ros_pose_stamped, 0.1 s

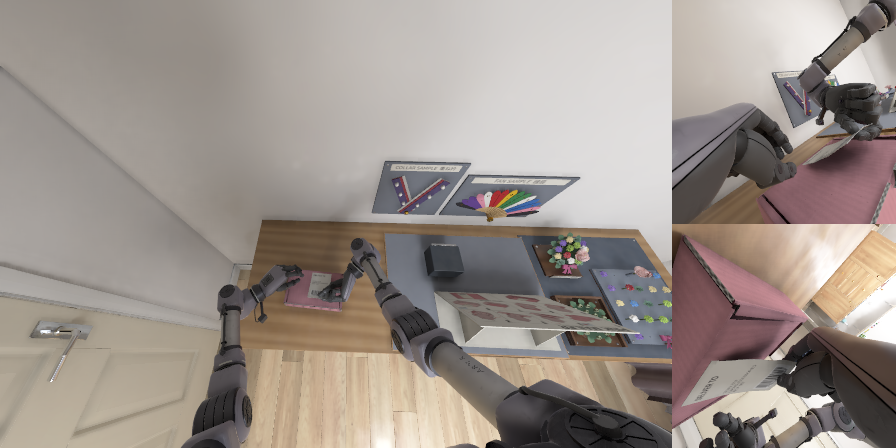R 408 -24 892, 15 99 -8, -89 10 -44, 0, tips 15 51 122, 22 60 124, 5 45 63, -12 43 56, -28 40 51. L 492 37 889, 9 -71 -70, -44 60 -67, 12, tips 15 -33 124, 22 -60 125, 5 -60 125, -11 -40 66, -27 -38 60. Base. Camera 222 -21 1722, 46 -15 -87, -32 -95 0
right_pose: {position: {x: 0.4079, y: -0.0239, z: 0.8917}, orientation: {x: -0.592, y: 0.435, z: 0.313, w: 0.602}}
right_gripper: {position: 0.0000}
right_thumb: {thumb_x: 0.0150, thumb_y: 0.0514, thumb_z: 0.1220}
right_index: {index_x: 0.0216, index_y: 0.0596, index_z: 0.1243}
right_middle: {middle_x: 0.0050, middle_y: 0.0455, middle_z: 0.0627}
right_ring: {ring_x: -0.0117, ring_y: 0.0426, ring_z: 0.0562}
right_little: {little_x: -0.0277, little_y: 0.0400, little_z: 0.0508}
left_pose: {position: {x: 0.4920, y: 0.0375, z: 0.8887}, orientation: {x: 0.223, y: -0.893, z: 0.387, w: 0.047}}
left_gripper: {position: 0.0120}
left_thumb: {thumb_x: 0.0151, thumb_y: -0.0332, thumb_z: 0.1243}
left_index: {index_x: 0.0216, index_y: -0.0604, index_z: 0.1251}
left_middle: {middle_x: 0.0050, middle_y: -0.0602, middle_z: 0.1248}
left_ring: {ring_x: -0.0113, ring_y: -0.0403, ring_z: 0.0656}
left_little: {little_x: -0.0270, little_y: -0.0376, little_z: 0.0595}
base: {forward: 0.0000, left: 0.0000, turn_left: 0.000}

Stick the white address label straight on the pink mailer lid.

right_pose: {position: {x: 0.4051, y: -0.0225, z: 0.8824}, orientation: {x: -0.583, y: 0.443, z: 0.325, w: 0.598}}
right_thumb: {thumb_x: 0.0179, thumb_y: 0.0601, thumb_z: 0.1181}
right_index: {index_x: 0.0206, index_y: 0.0507, index_z: 0.1211}
right_ring: {ring_x: -0.0116, ring_y: 0.0427, ring_z: 0.0561}
right_little: {little_x: -0.0275, little_y: 0.0403, little_z: 0.0514}
left_pose: {position: {x: 0.4919, y: 0.0159, z: 0.8892}, orientation: {x: 0.223, y: -0.893, z: 0.387, w: 0.047}}
left_gripper: {position: 0.0119}
left_thumb: {thumb_x: 0.0152, thumb_y: -0.0334, thumb_z: 0.1243}
left_index: {index_x: 0.0212, index_y: -0.0608, index_z: 0.1252}
left_ring: {ring_x: -0.0115, ring_y: -0.0403, ring_z: 0.0658}
left_little: {little_x: -0.0273, little_y: -0.0374, little_z: 0.0591}
base: {forward: 0.0001, left: -0.0003, turn_left: 0.000}
